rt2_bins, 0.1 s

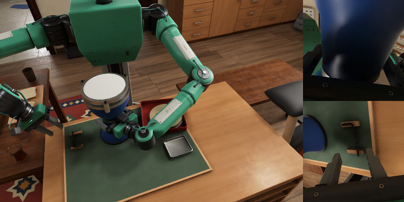R 492 -275 114, -1 49 -87, 9 -87 -49, 44. L 471 -55 124, -80 -60 1, 60 -80 -1, 104. Base. Camera 1113 7 753, -72 14 -68, 23 97 -4

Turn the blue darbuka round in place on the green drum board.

0 128 128 128 128 128 128 152 128 128 128 129 127 122 13 128 128 128
